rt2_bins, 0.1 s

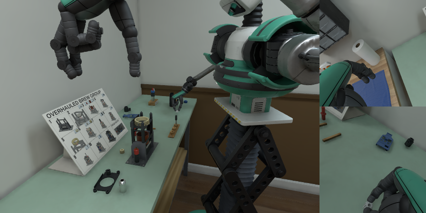R 172 -544 56, 3 26 -97, 99 -14 -1, 2, tips 15 34 124, 16 58 126, 6 44 67, -10 41 59, -21 41 54. L 458 415 504, 0 0 -100, -98 18 0, 80, tips 15 1 124, 24 -94 126, 7 -95 126, -10 -40 66, -22 -39 59. Base. Camera 397 722 551, -8 -94 -35, -100 9 -2

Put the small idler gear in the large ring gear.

0 140 138 140 127 129 127 255 128 128 128 128 128 128 128 128 128 128 128 128 128 128 128 128 128 128 128 128 128 41 128 128 128 128 128 128 128 128 128 128 128 128 128 128 128 128 128 128
